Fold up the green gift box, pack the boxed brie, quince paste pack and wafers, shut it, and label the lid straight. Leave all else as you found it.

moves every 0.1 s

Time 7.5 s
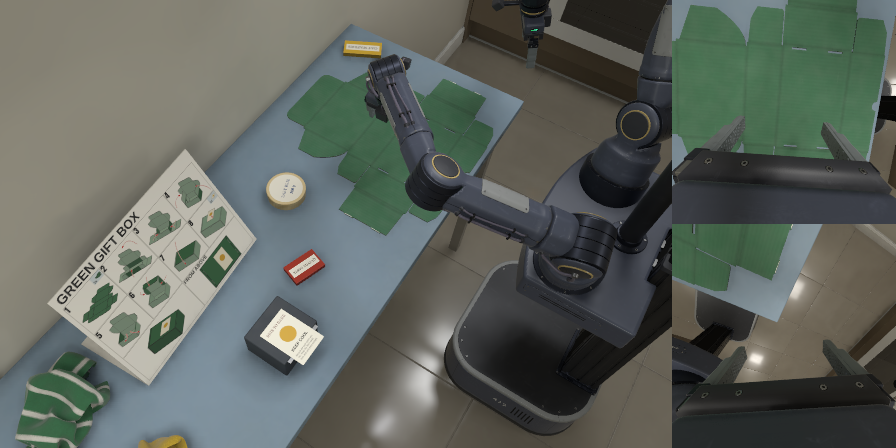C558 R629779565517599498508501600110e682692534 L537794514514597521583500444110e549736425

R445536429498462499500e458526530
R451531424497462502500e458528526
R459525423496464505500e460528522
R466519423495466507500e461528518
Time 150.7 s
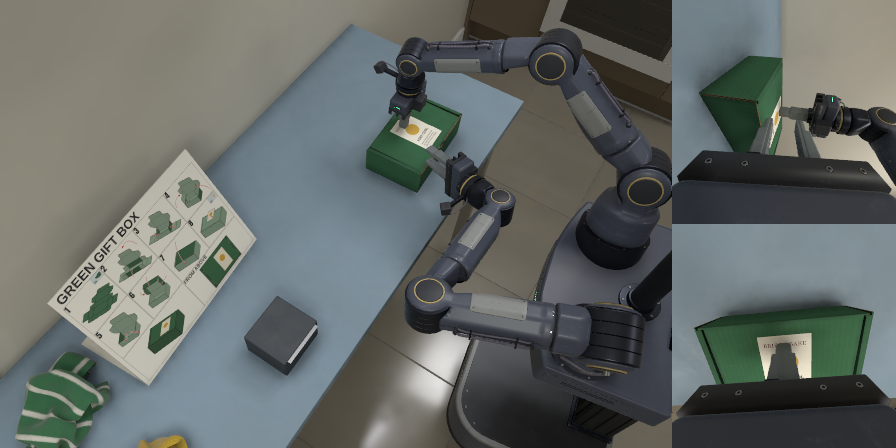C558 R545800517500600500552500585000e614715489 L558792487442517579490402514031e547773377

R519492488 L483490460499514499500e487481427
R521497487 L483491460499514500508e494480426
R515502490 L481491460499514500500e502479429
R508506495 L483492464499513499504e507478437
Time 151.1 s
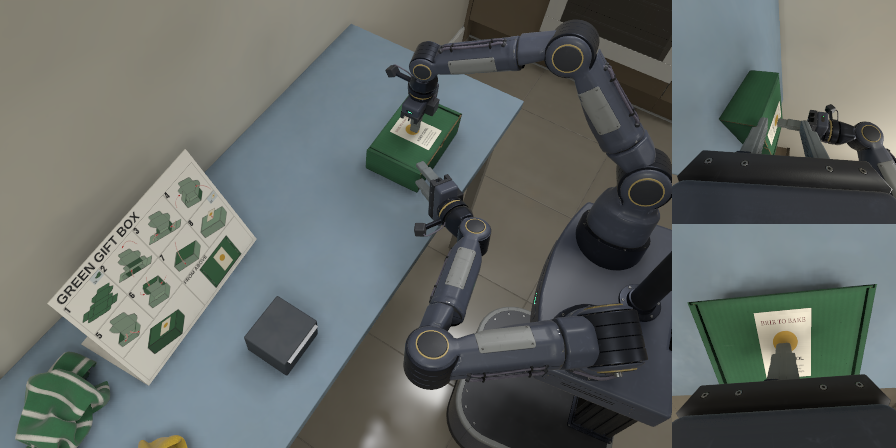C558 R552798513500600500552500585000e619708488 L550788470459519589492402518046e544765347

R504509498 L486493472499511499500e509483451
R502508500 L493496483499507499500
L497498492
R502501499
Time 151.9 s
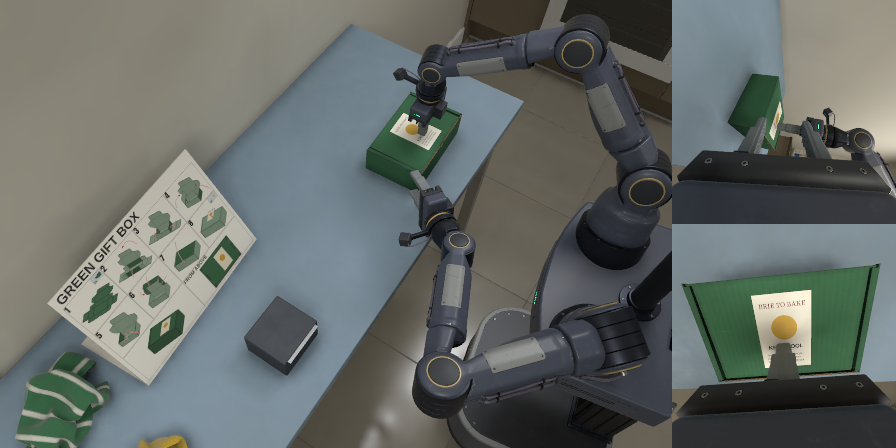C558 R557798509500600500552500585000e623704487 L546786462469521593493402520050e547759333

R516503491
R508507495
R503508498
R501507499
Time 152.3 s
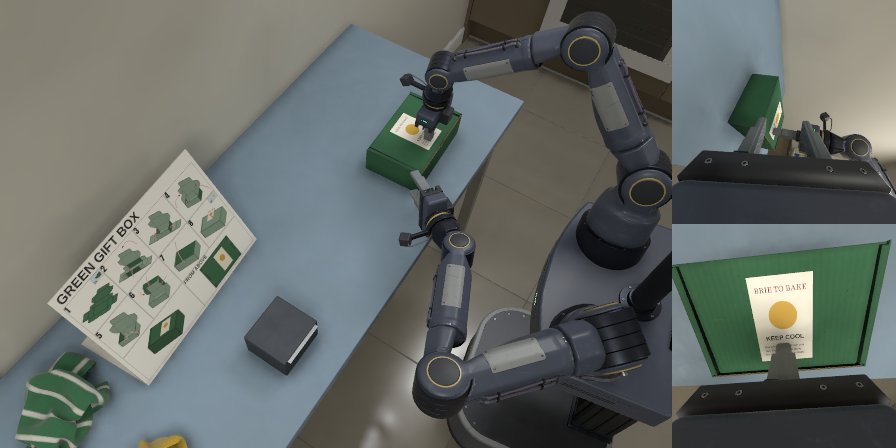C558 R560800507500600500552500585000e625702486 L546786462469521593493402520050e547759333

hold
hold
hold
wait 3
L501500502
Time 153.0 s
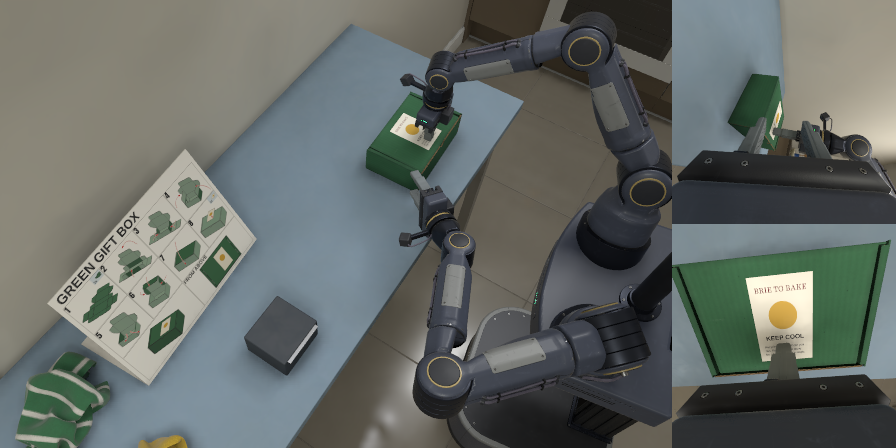C558 R560800507499600500552500585000e625702486 L546786462469521593493402520050e547759333

hold
hold
hold
R502489500
R504474503500500499510
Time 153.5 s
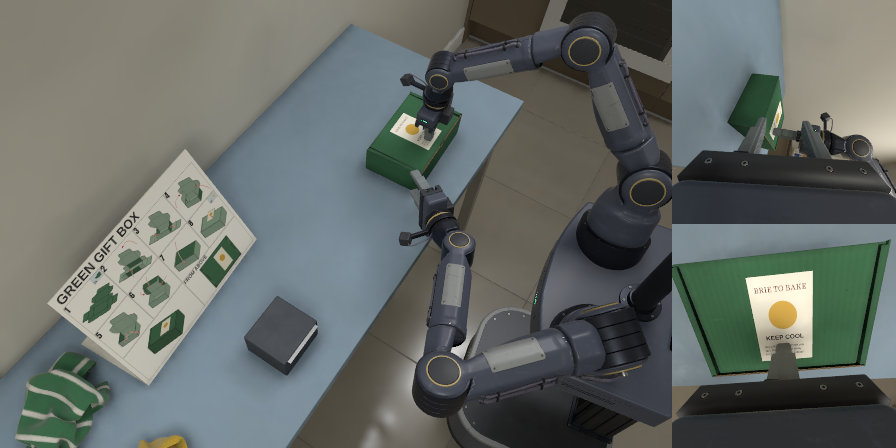C558 R561799507500600500552500585000e625702486 L546787463469521593493402520050e547759333

R512466516
R522470529500500500522
R529478539
R531484542500500500534
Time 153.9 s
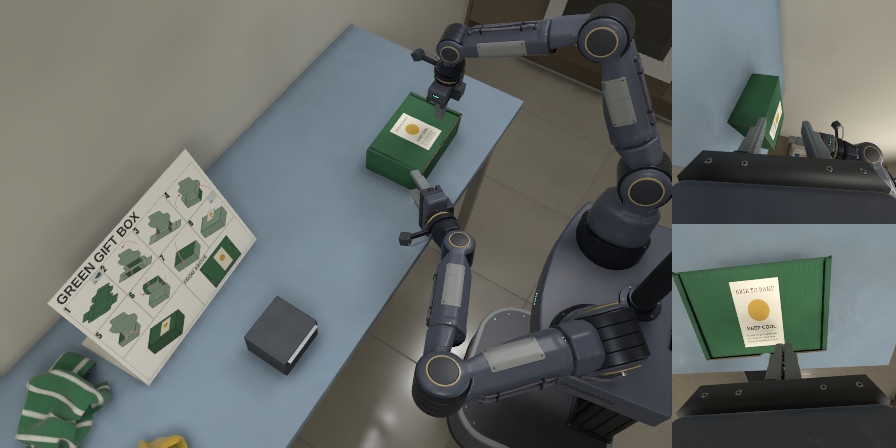C558 R568787518500600500553500585009e634698488 L546786463469521593493402520050e547759333

R531486542
R531486543500500500522
R531487541
R529487540500500500505
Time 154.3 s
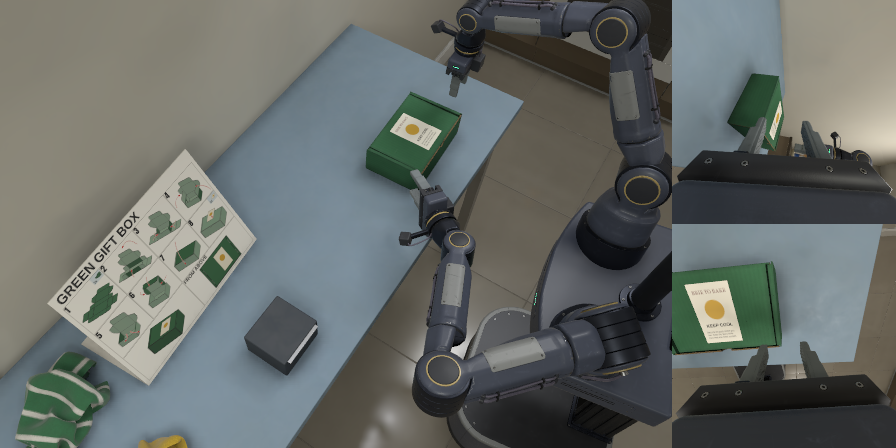C558 R579782534500600500552500585045e641697493 L546786463469521593493402520050e547759333

R523490532
R517493522
R509496510
hold
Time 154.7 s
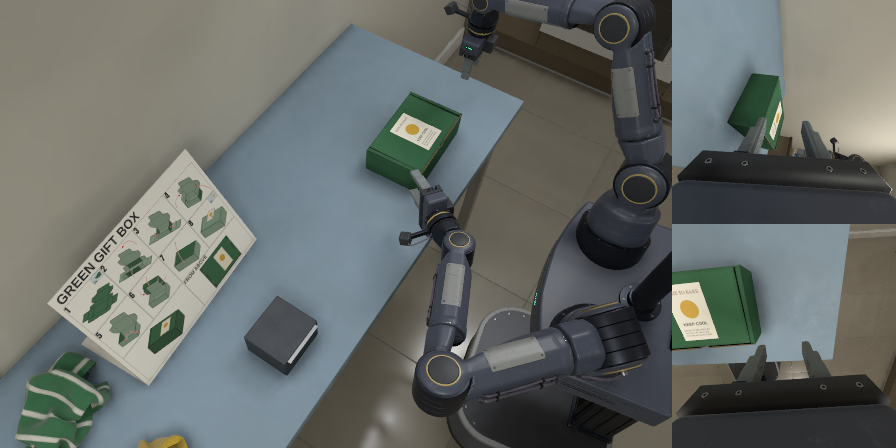C558 R588779546500600500552500585050e644698496 L546786463469521593493402520050e547759333

hold
hold
hold
hold
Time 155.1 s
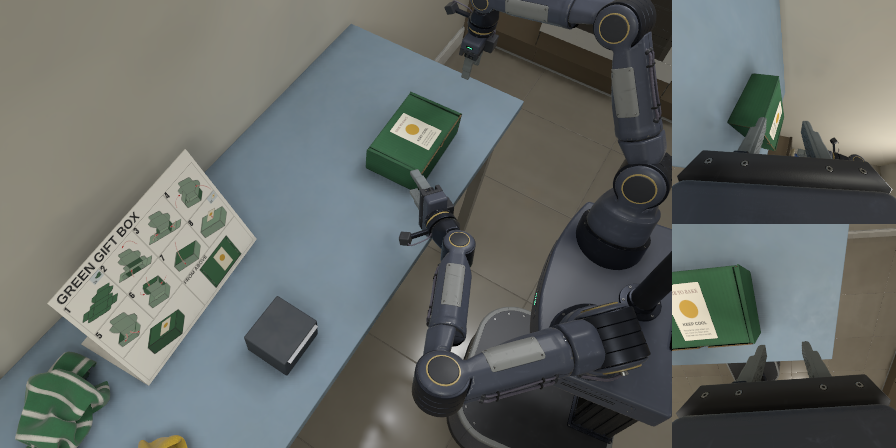C558 R588779546500600500552500585050e644698496 L546786463469521593493402520050e547759333

hold
hold
hold
hold
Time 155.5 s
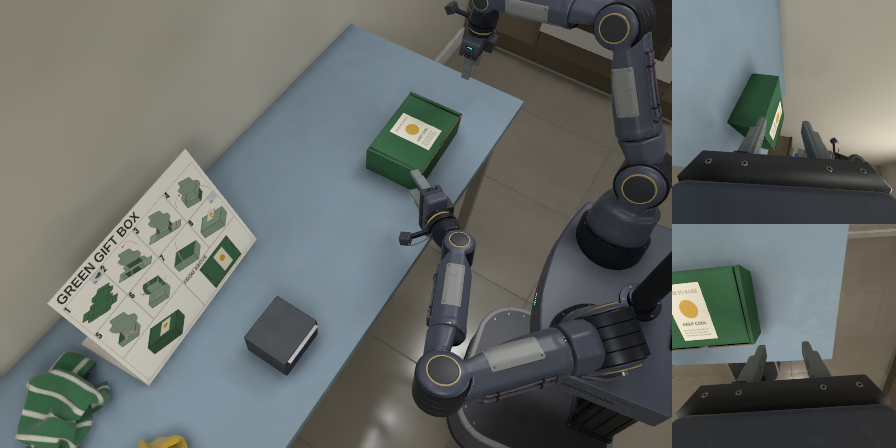C558 R588779546500600500552500585050e644698496 L546786463469521593493402520050e547759333

done
